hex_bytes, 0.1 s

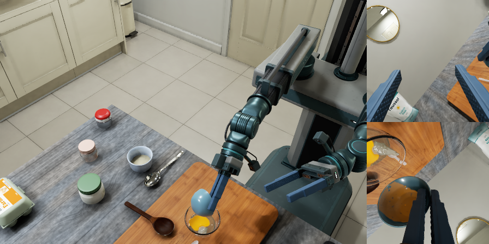R 68 758 465, -42 51 -76, 33 -69 -64, 6. L 222 645 432, -90 3 -43, -32 63 71, 80. Camera 920, 0 69 72, 100 1 0

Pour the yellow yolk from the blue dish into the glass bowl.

800800800800800800FFF800800800800800800000
